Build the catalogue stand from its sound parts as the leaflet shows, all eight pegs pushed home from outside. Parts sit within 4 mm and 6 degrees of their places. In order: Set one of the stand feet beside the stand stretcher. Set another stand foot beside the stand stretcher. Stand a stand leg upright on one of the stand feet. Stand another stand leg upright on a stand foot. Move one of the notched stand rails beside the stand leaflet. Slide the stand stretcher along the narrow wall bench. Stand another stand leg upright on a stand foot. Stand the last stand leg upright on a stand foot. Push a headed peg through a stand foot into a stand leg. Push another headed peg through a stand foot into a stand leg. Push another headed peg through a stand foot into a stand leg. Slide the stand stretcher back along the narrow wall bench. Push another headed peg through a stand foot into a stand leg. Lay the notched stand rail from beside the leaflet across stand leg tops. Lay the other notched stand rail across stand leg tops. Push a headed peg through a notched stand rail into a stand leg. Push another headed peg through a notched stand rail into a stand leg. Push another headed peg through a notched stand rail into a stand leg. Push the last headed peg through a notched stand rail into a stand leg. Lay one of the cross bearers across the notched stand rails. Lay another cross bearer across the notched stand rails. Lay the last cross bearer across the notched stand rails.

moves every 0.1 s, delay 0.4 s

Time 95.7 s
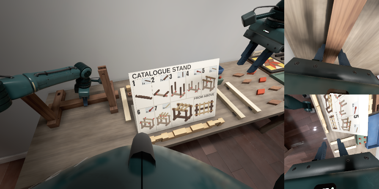C549 R586559332500600500482500598035e624523270 L417637355475597492528499404040e399557297 E500548

L500499498500502500500
L500498494500504500500
L500497489500507500500
L500497485500510500500
L501497483500511500500
L501497483500512500500
L501498483500511500500
L501498483500511500500
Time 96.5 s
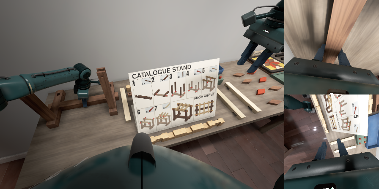C549 R586559332500600500482500598035e624522269 L417637353475597494523499403040e396556295 E500548

L501498483500511500500
L500498482500511500500e488492490
L500498482500511500500e489493490
L501498482500511500500
L501498483500511500500
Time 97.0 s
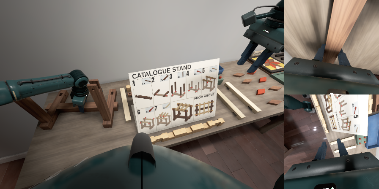C549 R586559332500600500482500598035e624522269 L417637343474597499501500400040e389555289 E500548

L501498483500511500500
L501498483500511500500
L500498482500511500500
L500498482500511500500
L501498482500511500500
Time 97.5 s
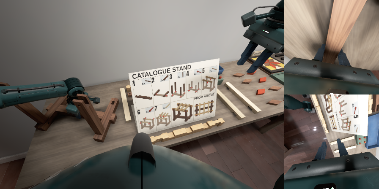C549 R586559332500600500482500598035e624523269 L417637334475597505479500402040e382553283 E500548

L501498482500512500500
L501498483500511500500
L501498484500510500500
L501499487500508500500
L500500491500505500500
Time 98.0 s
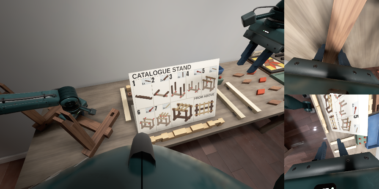C549 R586559332500600500482500598035e624523269 L418637324477597510459500409040e377551276 E500548

L500500495500503500500
hold
hold
L500501499
hold
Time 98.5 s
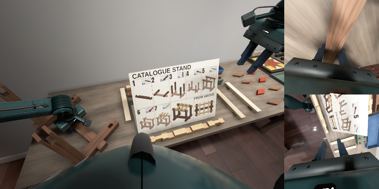C549 R586559332500600500482500598035e624523269 L418637317479597514444500417040e374551271 E500548

hold
L500501499500501500511
hold
L500500500500500500500
hold
L500498500
L501495500
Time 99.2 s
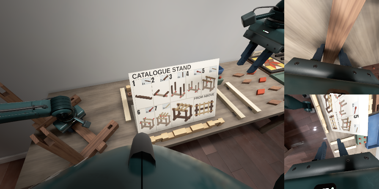C549 R586559332500600500482500598035e624523269 L418637316479597514443500418049e374551270 E500548

L502489498
L504483497
L504477497500497501500
L501472497500493502500
L497472498500487503500
L492474499501480504500e502490505
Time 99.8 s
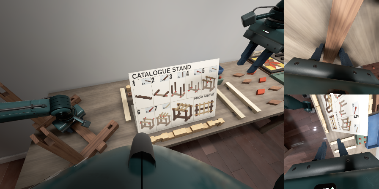C549 R586559332500600500482500598035e624523269 L418635316479597514443500418051e373550270 E500548

L488479501501475505500
L485485502501472506500
L485490504501470506500
L486495505501470505500
L486498505500471504500
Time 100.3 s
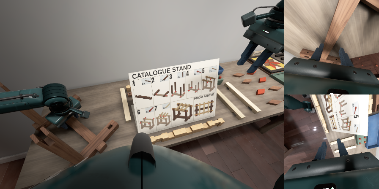C549 R586559332500600500482500598035e624523270 L418621315472596510460498408051e373546270 E500548

L485500507499471503500
L484502510498471504500
L482505513497471505500
L481507515497473506500e512503517
L481509516497476507500e513503517
